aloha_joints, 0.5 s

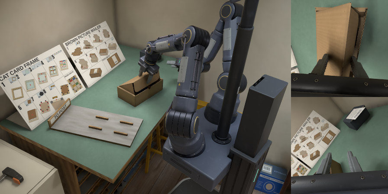R joints 12 23 -2 142 -8 -60 24, 478 -256 1015, 96 -1 -29, -21 -74 -64, 38. L joints -70 56 -53 90 21 44 -73, 501 -47 1003, 33 0 -94, -94 -1 -33, 54. Torso joints 539. Base. Camera -393 897 1803, 56 -59 -58, -73 -68 0
[-1.220, 0.982, -0.928, 1.574, 0.375, 0.769, -1.267, 0.49, 0.204, 0.401, -0.043, 2.486, -0.144, -1.047, 0.421, 0.35, 0.539, 0.000, 0.000, 0.000]

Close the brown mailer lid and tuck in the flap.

[-1.169, 1.003, -0.893, 1.543, 0.408, 0.853, -1.293, 0.52, 0.557, 0.406, 0.126, 2.060, -0.736, -0.519, 1.281, 0.35, 0.539, 0.000, 0.000, 0.000]
